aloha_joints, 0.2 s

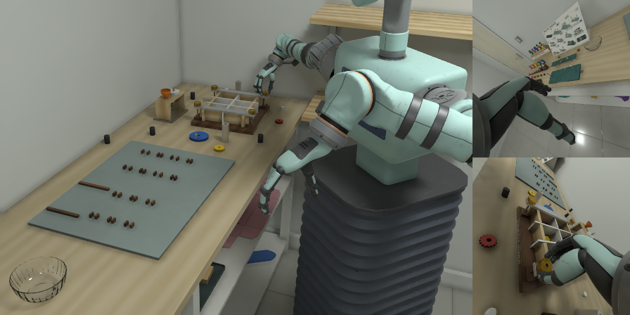R joints -36 60 70 27 130 -113 -63, -53 -762 91, 0 2 -100, 100 6 0, 25, tips 12 19 104, 20 57 105, 5 58 105. L joints 72 88 -44 113 108 -93 73, 484 314 361, 0 0 -100, -100 0 0, 81, tips 13 10 103, 18 -89 104, 3 -90 105. Torso joints 293. Base. Camera 876 921 828, -38 -79 -48, -91 42 2
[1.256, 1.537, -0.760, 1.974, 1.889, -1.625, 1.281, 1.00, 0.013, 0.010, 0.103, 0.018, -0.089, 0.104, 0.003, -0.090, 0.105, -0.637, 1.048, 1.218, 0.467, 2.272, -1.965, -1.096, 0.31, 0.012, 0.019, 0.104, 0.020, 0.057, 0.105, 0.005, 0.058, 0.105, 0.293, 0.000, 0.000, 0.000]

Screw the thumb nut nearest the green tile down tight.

[1.255, 1.538, -0.760, 1.975, 1.889, -1.624, 1.280, 1.00, 0.013, 0.010, 0.103, 0.018, -0.089, 0.104, 0.003, -0.090, 0.105, -0.686, 0.965, 1.222, 0.639, 2.242, -1.854, -0.989, 0.26, 0.013, 0.022, 0.104, 0.020, 0.055, 0.105, 0.006, 0.058, 0.105, 0.293, 0.000, 0.000, 0.000]
